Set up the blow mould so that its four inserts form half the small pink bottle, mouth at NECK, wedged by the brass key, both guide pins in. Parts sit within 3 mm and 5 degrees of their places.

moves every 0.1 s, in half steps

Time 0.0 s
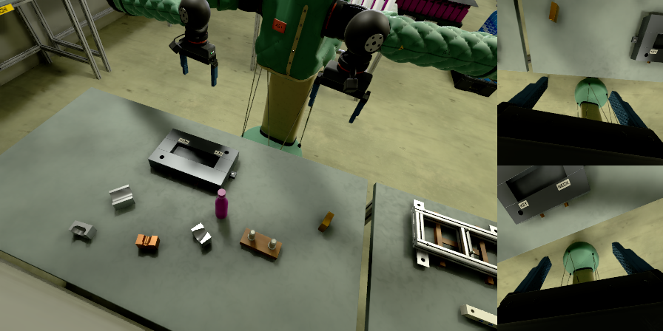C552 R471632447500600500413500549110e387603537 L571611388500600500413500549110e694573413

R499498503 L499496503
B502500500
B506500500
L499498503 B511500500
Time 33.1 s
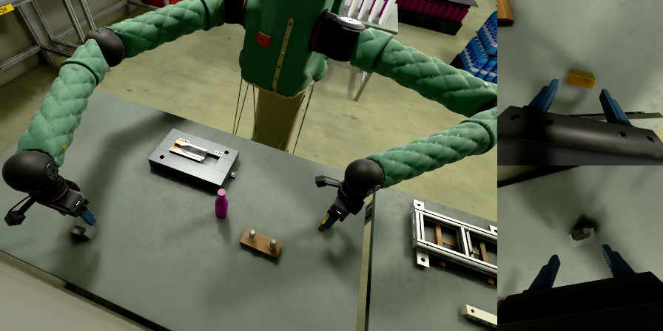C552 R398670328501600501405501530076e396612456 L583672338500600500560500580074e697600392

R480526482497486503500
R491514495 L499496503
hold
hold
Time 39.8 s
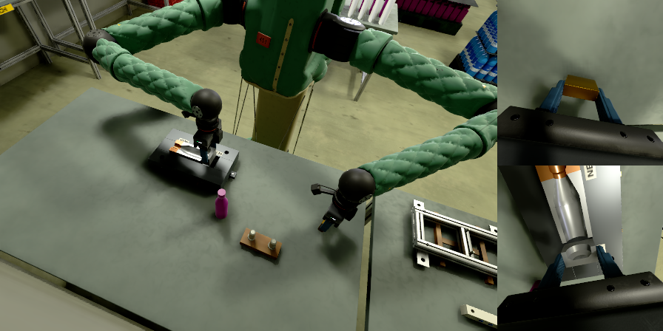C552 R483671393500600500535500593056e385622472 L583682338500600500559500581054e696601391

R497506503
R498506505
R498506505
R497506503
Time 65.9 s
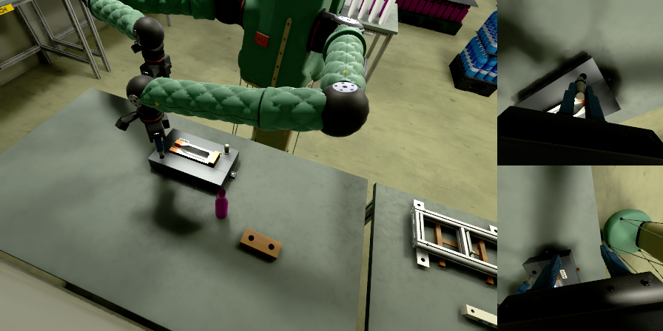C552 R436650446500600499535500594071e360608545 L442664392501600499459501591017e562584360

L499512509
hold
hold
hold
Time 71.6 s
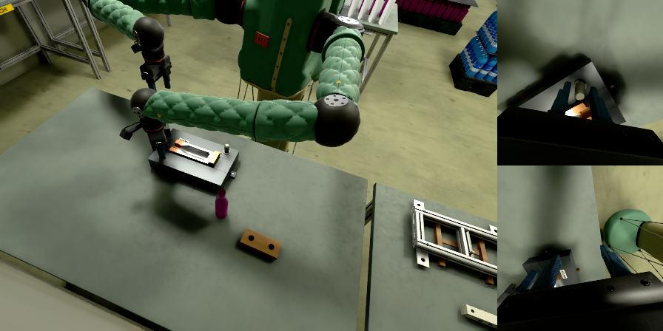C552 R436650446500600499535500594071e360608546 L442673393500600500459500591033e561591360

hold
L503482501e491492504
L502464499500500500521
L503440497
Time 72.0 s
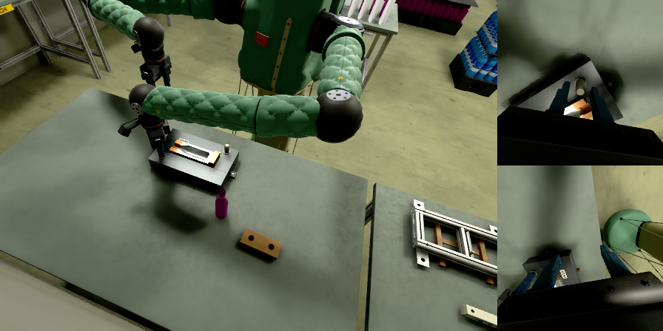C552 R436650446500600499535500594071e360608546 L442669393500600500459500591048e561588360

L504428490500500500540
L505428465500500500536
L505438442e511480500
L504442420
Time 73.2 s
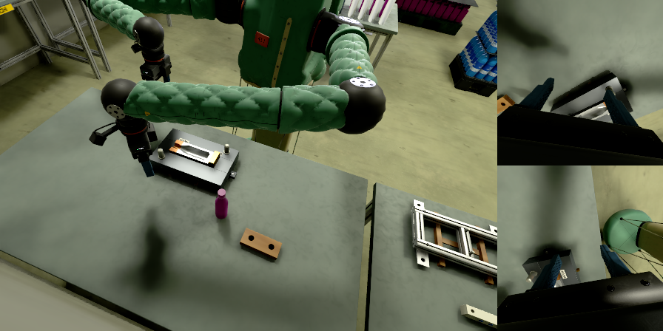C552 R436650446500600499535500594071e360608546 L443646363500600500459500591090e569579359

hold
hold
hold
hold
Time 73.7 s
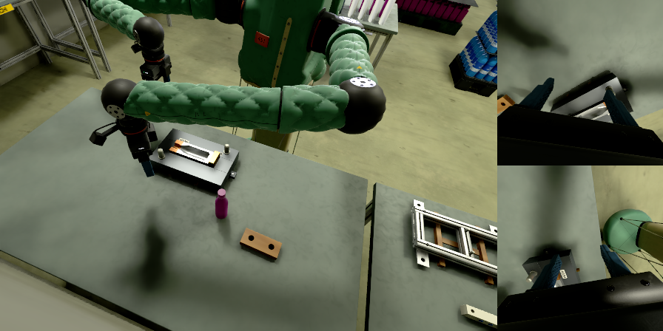C552 R436650446500600499535500594071e360608546 L443646363500600500459500591090e569579359

done
